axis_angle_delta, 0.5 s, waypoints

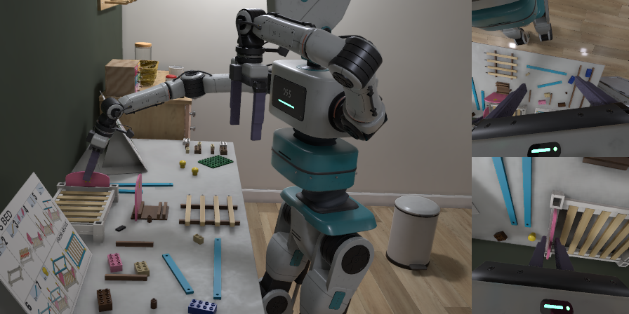R 671 -423 94, 32 -11 -94, 31 95 0, 22. L 341 152 417, 0 0 -100, 0 100 0, 128. Base. Camera 840 1293 772, -37 -87 -33, -93 37 6

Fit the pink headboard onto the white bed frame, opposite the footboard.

right position: -2.9 1.8 4.9; rotation: 0.63 0.07 -0.77 13.9; gripper: 2.6
left position: 0.0 0.0 0.0
base: 0.0 0.0 0.0
